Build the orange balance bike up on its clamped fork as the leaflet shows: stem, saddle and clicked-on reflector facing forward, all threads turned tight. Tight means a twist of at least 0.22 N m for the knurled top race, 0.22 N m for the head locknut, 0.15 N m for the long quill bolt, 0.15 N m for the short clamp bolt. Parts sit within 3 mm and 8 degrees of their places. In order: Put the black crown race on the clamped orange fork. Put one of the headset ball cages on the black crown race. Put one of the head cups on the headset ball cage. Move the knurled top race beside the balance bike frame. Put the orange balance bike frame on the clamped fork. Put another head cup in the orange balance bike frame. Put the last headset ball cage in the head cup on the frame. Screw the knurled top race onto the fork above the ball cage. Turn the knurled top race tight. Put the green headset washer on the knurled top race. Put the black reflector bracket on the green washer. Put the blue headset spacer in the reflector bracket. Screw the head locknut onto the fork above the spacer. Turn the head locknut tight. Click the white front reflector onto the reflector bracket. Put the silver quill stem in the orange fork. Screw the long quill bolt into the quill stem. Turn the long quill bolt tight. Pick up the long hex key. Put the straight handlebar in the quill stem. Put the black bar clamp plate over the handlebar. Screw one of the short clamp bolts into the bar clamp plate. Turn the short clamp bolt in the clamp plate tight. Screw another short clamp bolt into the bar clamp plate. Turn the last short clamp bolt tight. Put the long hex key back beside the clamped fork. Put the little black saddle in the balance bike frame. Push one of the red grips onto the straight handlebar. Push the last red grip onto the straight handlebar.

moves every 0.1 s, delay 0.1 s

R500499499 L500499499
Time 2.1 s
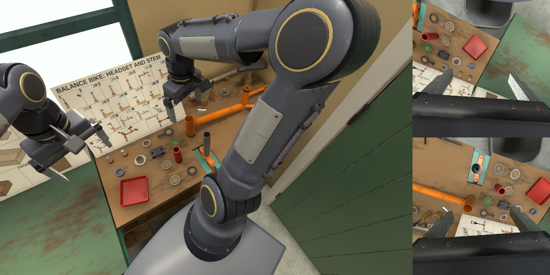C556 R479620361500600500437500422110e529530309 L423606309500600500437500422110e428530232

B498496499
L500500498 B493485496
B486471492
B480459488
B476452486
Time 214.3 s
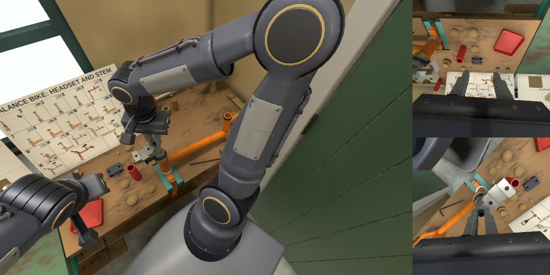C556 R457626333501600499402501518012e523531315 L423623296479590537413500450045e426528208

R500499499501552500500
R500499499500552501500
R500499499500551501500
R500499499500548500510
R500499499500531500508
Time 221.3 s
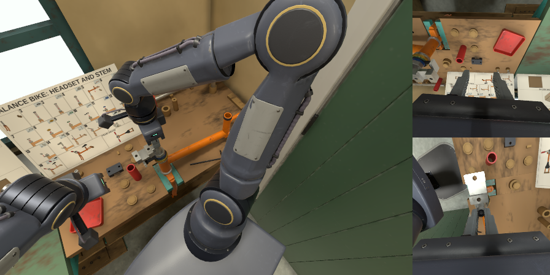C556 R457626333500600499459501591012e524531315 L423623296479590537413500450045e426528208

R500499499500511500500
hold
R501500499500496500500
R501500499500477500500
R501499499500456500500
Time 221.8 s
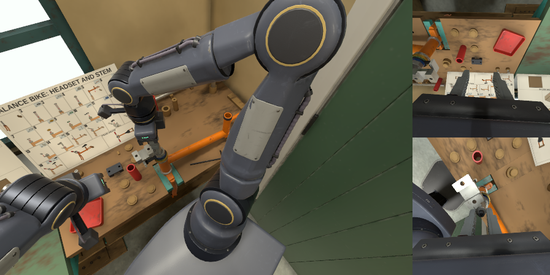C556 R457626333500600499483501599020e524531315 L423623296479590537413500450045e426528208

R501499499500446500500
R501499499500446500500
R500500499500446500500
R500500499500445500500
R501499500500445500500
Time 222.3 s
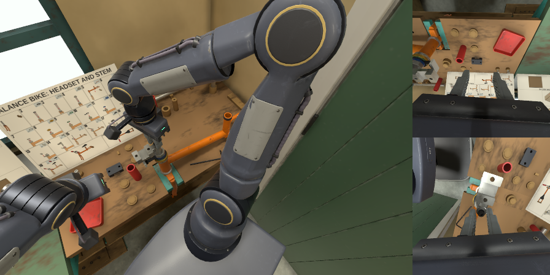C556 R457626333501600499416501555020e524531315 L423623296479590537413500450045e426528208

R501499500500446500500
R500499499500446500500
R500499499500445500500
R501499499500445500500
R501500499500445500500
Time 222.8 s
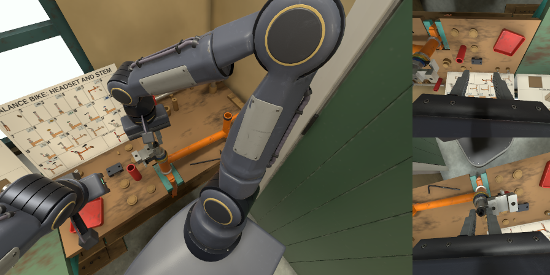C556 R457626333501600500410501457020e524531315 L423623296479590537413500450045e426528208

R501500499500445500500
R500500499500444500500
R500499499500444500500
R501499499500446500500
R501499499501445500500
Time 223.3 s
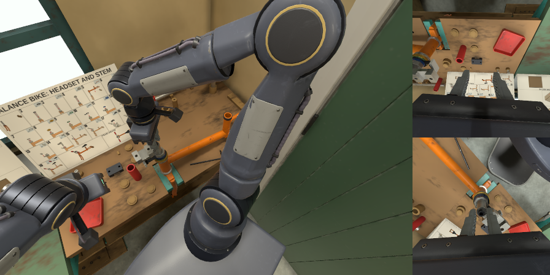C556 R457626333500600500500500400020e524531315 L423623296479590537413500450045e426528208

R501499499501445500500
R500499499500444500500
R500500499500444500500
R500500499500446500500
R501499499500445500500
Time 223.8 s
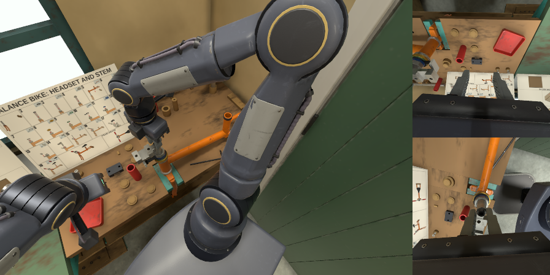C556 R457626333500600501586500448020e524531315 L423623296479590537413500450045e426528208

R501499499500445500500
R500499499501444500500
R500500499500446500500
R501500499500448500500
R501499499500467500500
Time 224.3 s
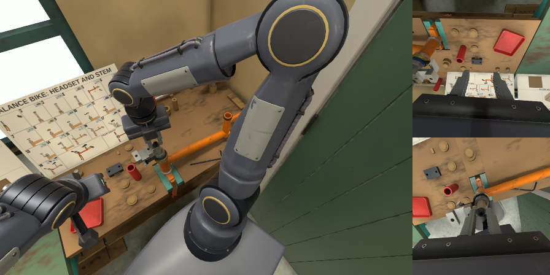C556 R457626333500600500589500546020e524531315 L423623296479590537413500450045e426528208

hold
hold
R500500499500500500480
hold
hold
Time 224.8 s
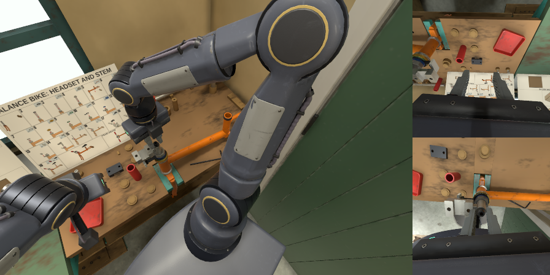C556 R457626333500600500572500569020e524531315 L423623296479590537413500450045e426528208

hold
R500499499
hold
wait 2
R500499499500523500500
R500499499500545500500
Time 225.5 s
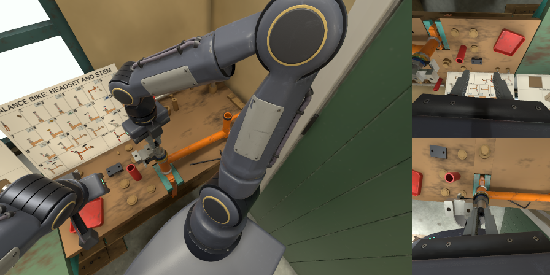C556 R457626333500600500574500567012e524531315 L423623296479590537413500450045e426528208

R500499499501555500500
R500499499501555500500
R500499499500554501500
R500499499500555501500
R500499499500555500500
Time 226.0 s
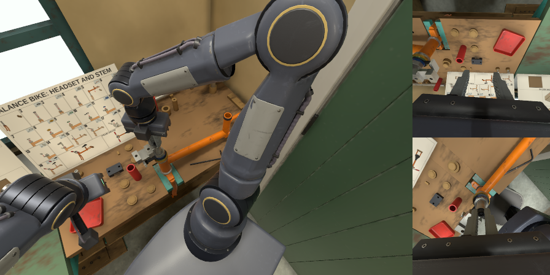C556 R457626333500600501596500473012e524531315 L423623296479590537413500450045e426528208

R500499499500555500500
R500499499500555500500
R500499499500556500500
R500499499500554500500
R500499499500555500500
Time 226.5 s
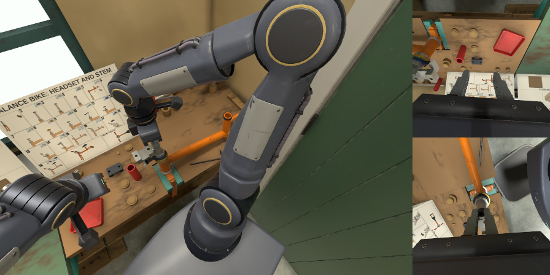C556 R457626333501600500527500404012e524531315 L423623296479590537413500450045e426528208

R500499499500555500500
R500499499501554500500
R500499499501556500500
R500499499500555500500
R500499499500555501500
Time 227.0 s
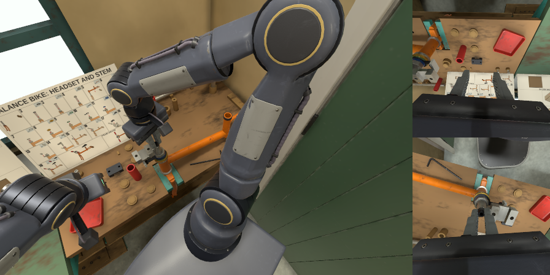C556 R457626333501600500440501420012e523531315 L423623296479590537413500450045e426528208

R500499499500555501500
R500499499500555500500
R500499499500555500500
R500499499501554500500
R500499499501555500500
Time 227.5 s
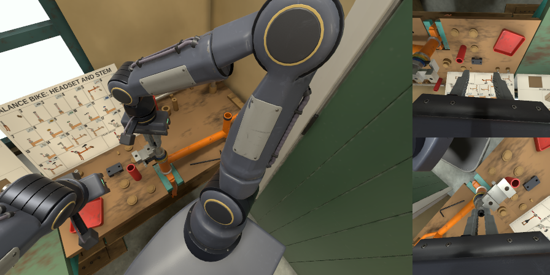C556 R457626333501600499402501521012e523531315 L423623296479590537413500450045e426528208

R500499499500554501500
R500499499500554501500
R500499499500556500500
R500499499500551500510
R500499499500532500508
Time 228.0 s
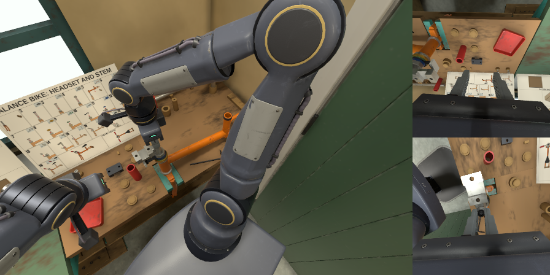C556 R457626333500600499466501594012e523531315 L423623296479590537413500450045e426528208

R500499499501512500500
hold
hold
hold
R501500500500496500500
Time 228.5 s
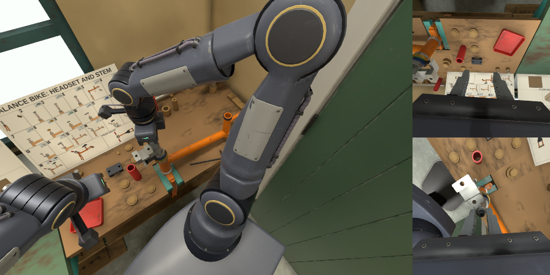C556 R457626333500600500485500599020e524531314 L423623296479590537413500450045e426528208

R501500499500477500500
R501499499500457500500
R501499499500447500500
R500499499500446500500
R500500499500446500500
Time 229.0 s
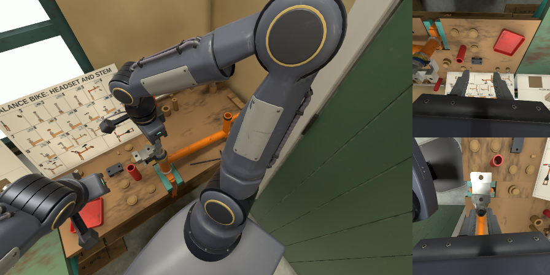C556 R457626333500600500429500570020e524531314 L423623296479590537413500450045e426528208

R501500499500445500500
R501499499500445499500
R501499499500444499500
R500499499500445500500
R501500499500445500500
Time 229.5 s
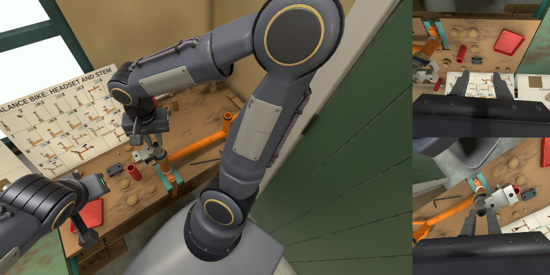C556 R457626333501600500403501476020e523531315 L423623296479590537413500450045e426528208

R501499499500445500500
R500499499500445500500
R500499499500446500500
R501500499500444500500
R501500499500444500500
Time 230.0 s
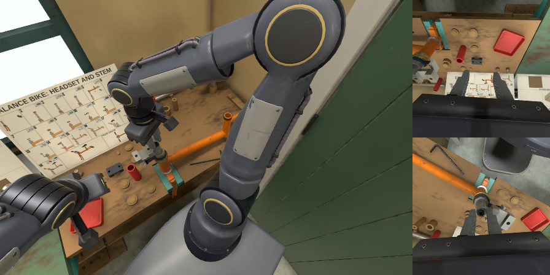C556 R457626333501600500470500405020e524531315 L423623296479590537413500450045e426528208

R500499499500445500500
R500499499500444500500
R501499499501446500500
R501500499501446500500
R500500499500446500500
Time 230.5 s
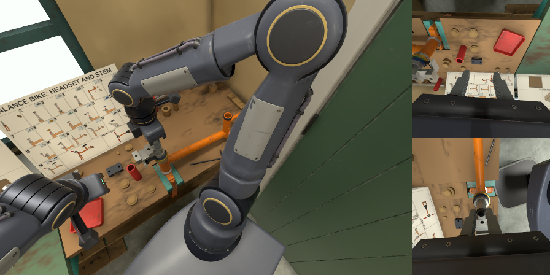C556 R457626333500600501566501425020e524531315 L423623296479590537413500450045e426528208

R500499500500446500500
R500499500500445500500
R501499499500445500500
R501499499500445500500
R501499499500445500500
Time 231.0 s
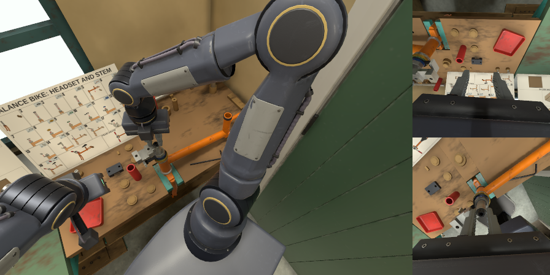C556 R457626333500600500600500507020e524531315 L423623296479590537413500450045e426528208

R500500499500448500500
R500500499500468500500
hold
hold
R501499499500500500480
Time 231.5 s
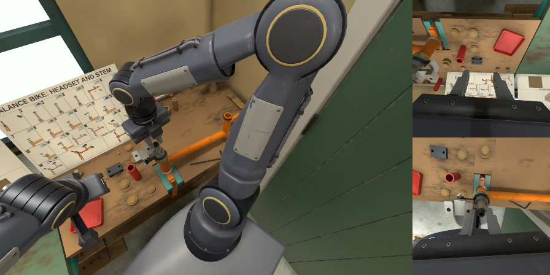C556 R457626333500600500572500570020e524531315 L423623296479590537413500450045e426528208

hold
hold
hold
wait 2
R500500499501522500500
R500500499501545500500
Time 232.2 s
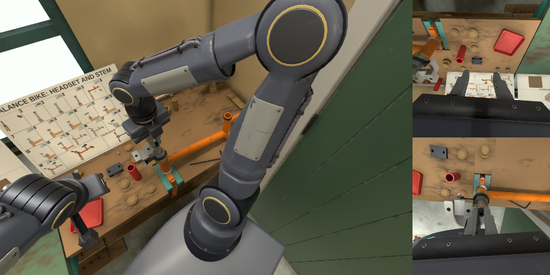C556 R457626333500600500572500570011e524531315 L423623296479590537413500450045e426528208

R500500499500554500500
R500500499500554501500
R500500499500554501500
R500500499500555500500
R500500499500554500500
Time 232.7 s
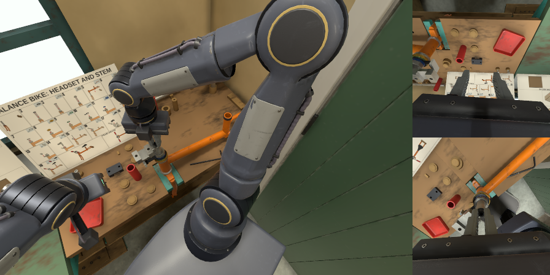C556 R457626333500600501599500485011e524531315 L423623296479590537413500450045e426528208

R500500499500553500500
R500500499500553500500
R500500499500555500500
R500500499500554500500
R500500499500554500500
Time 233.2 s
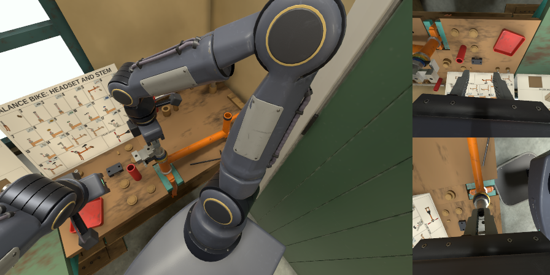C556 R457626333501600500540500408011e524531315 L423623296479590537413500450045e426528208

R500500499500554500500
R500500499500554500500
R500500499500553500500
R500500499500554500500
R500500499500554500500
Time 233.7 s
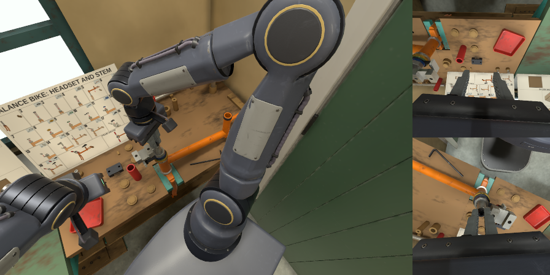C556 R457626333501600500453500412011e523531315 L423623296479590537413500450045e426528208

R500500499500552500500
R500500499500545500500
R500500500500536500500
R500500500500532500500
R500500499501532500500
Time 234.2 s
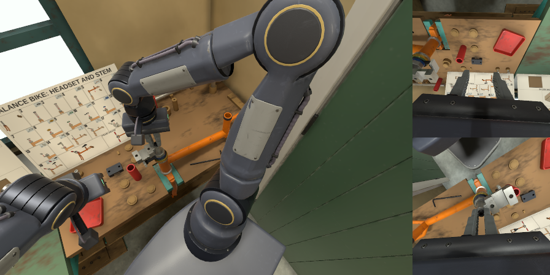C556 R457626333501600499401500489011e523531315 L423623296479590537413500450045e426528208

R500500499501532500500
R500500499500531500500
R500500499500531500500
R500500499500532500500
R500500499500532500500
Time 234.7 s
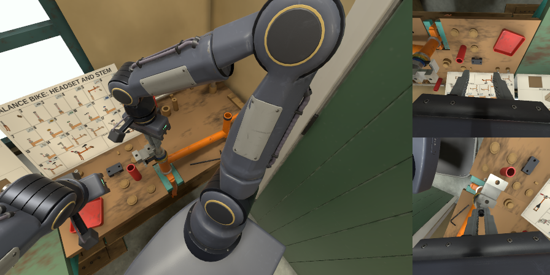C556 R457626333500600499412501547011e523531315 L423623296479590537413500450045e426528208

R500499499500499500500
hold
hold
hold
hold
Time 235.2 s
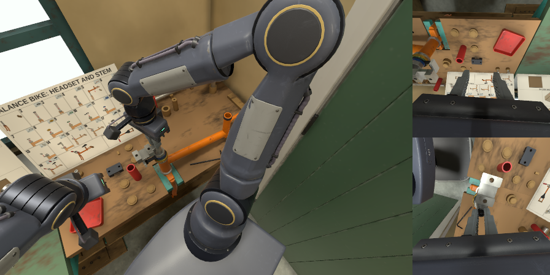C556 R457626333501600499417501556011e523531315 L423623296479590537413500450045e426528208

R500499499500499500512
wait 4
R501500499
hold
hold
R501488499
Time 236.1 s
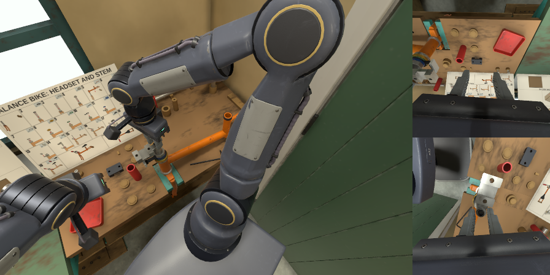C556 R457626333501600499417501555023e523531315 L423623296479590537413500450045e426528208

R503478499500501501497
R510481501498506503500
R520493504495512504500
R530513508492518506500
R536530510491522509500
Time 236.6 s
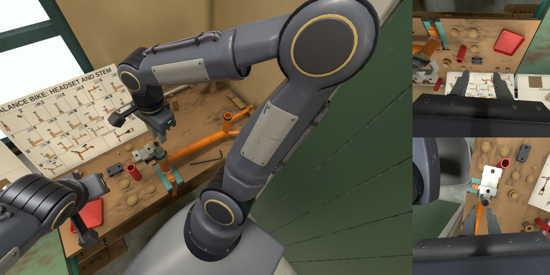C556 R461620334497600496422500563020e530531310 L423623296479590537413500450045e426528208

R537539510492523511500
R537540510493523511500
R535542511494520509500
R532543510496516508500
R530544510497514507500
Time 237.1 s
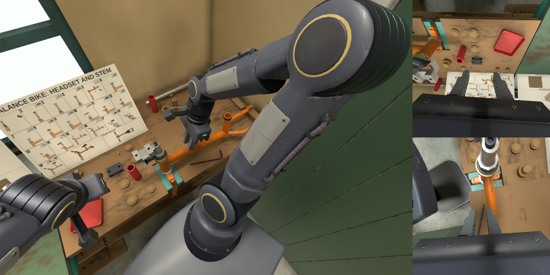C556 R482642341473595487456500590020e534531305 L423623296479590537413500450045e426528208

R530544510498513506500
R529543509499511506500
R527540509499510505500
R518531507500507503500
R509522503500504502500
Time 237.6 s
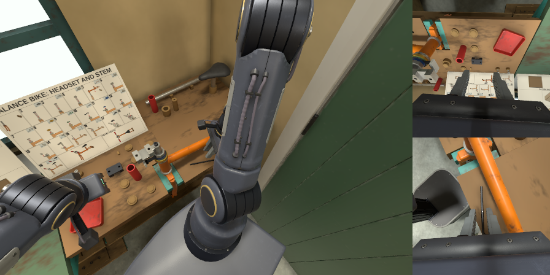C556 R496664345461591490475500597020e519535327 L423623296479590537413500450045e426528208

R503511500
hold
R500499499
hold
hold
R500506499
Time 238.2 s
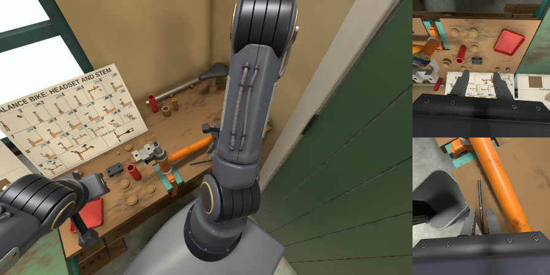C556 R499670346459591491479500598020e518540336 L423623296479590537413500450045e426528208

R500512499
R500516499
R500516499
R500514499
R500511498
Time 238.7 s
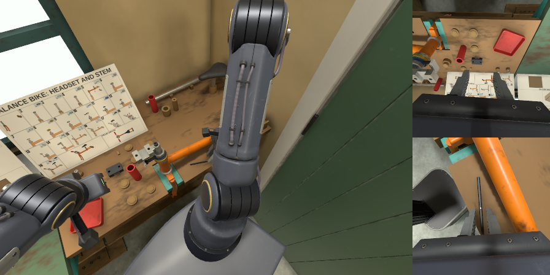C556 R499676346459591491479500598020e518545343 L423623296479590537413500450045e426528208

R501506498
hold
hold
R500499499501501500480
hold
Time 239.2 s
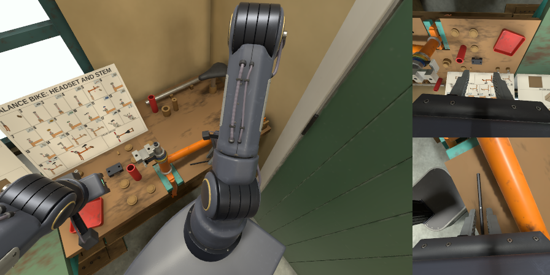C556 R499679346459591491479500598020e519548346 L423623296479590537413500450045e426528208

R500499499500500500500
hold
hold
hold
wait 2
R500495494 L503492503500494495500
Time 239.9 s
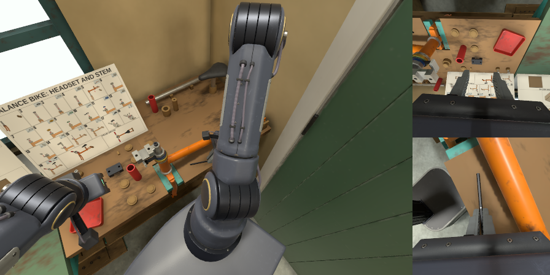C556 R499679346459591491479500598006e519548346 L423623296479590537413500450045e426528208

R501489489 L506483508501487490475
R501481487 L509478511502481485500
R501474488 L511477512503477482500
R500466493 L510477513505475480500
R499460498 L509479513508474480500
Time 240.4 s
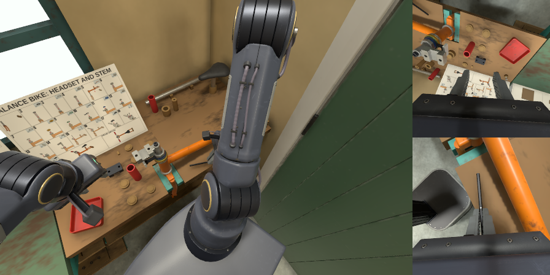C556 R499674342459591492479500598006e520541337 L426616300487593535427515433045e425528208

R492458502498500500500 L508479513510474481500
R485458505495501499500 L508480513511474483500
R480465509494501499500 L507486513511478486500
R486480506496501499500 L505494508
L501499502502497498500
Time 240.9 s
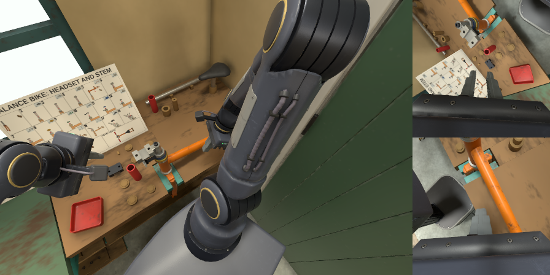C556 R493651344459590487480505598000e527531312 L431604308500588548480547414020e426528206

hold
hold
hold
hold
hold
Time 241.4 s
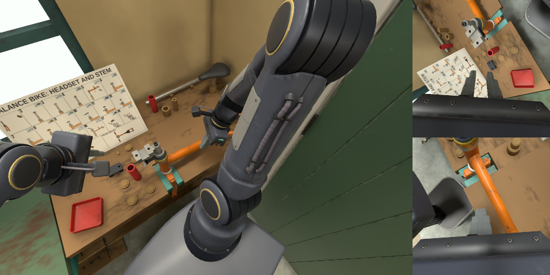C556 R492650344460590486481506598000e528531312 L431604309500587550483549414020e426528206

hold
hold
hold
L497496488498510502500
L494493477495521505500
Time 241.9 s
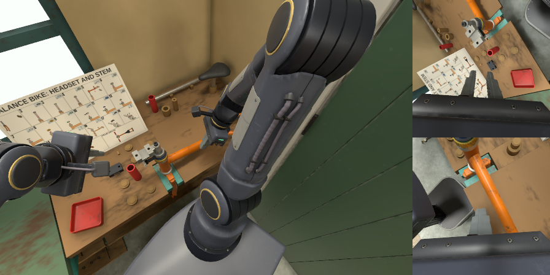C556 R492650344460590486481506598000e528531312 L431604309500587550483549414020e426528206

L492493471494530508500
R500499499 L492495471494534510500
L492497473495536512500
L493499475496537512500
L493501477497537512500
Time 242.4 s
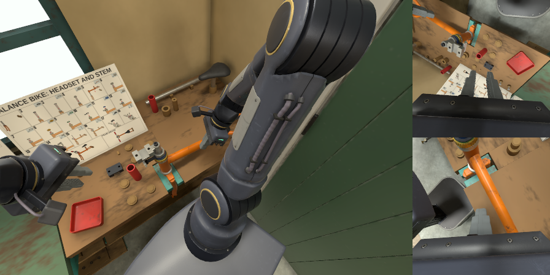C556 R492650344460590486481506598000e528531312 L427602296509592538435535433020e426529197

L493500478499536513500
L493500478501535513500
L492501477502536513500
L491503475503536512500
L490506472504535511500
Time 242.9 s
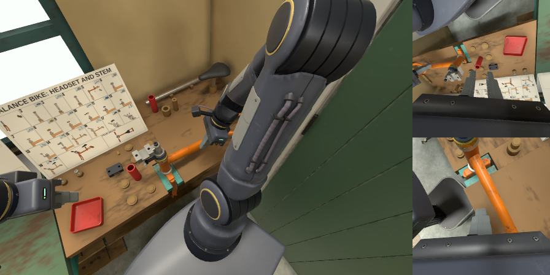C556 R492650344460590486481506598000e528531312 L423602284510595531401514490020e427531190

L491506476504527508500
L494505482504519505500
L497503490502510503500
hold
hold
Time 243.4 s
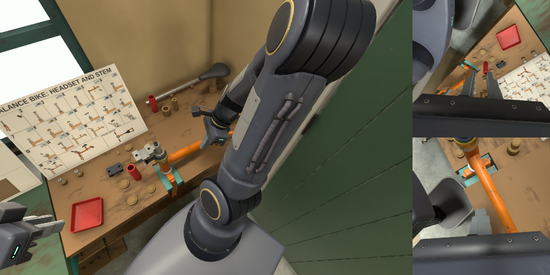C556 R492650344460590486481506598000e528531312 L419605274512594533406500534020e432533181

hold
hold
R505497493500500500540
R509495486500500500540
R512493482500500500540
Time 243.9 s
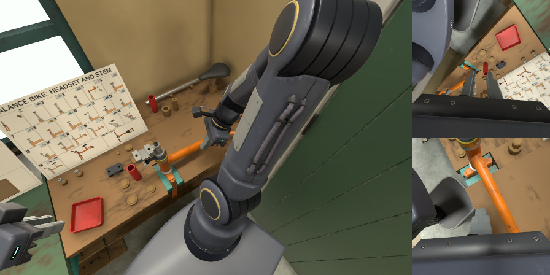C556 R493649342460590486481506598000e529531310 L419605273512594532406500534020e432533180

R512493482500500500540
R512493482500500500540
R512493482500500500540
R511494484500500499535
R508496488
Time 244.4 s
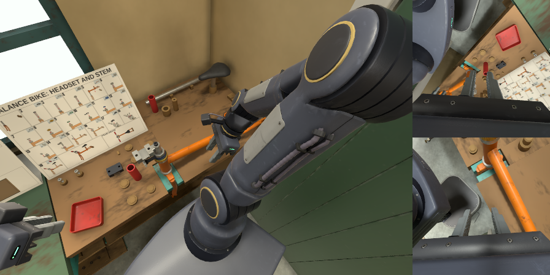C556 R499646334459590487481506598039e536530296 L419605274512594532406500534020e432533181

R504498494
hold
hold
hold
hold
B498502500
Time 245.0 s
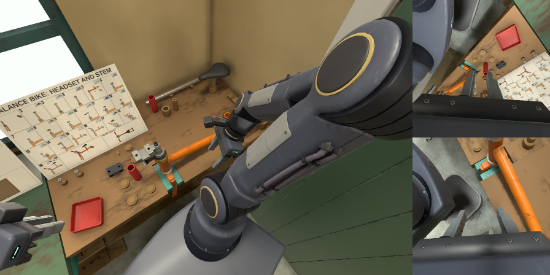C556 R501645331460591486481506598060e537531291 L419605274512594532406500534020e432533181

B493507500
R500499498 B485515500
B478523500
B470531500
B465536499
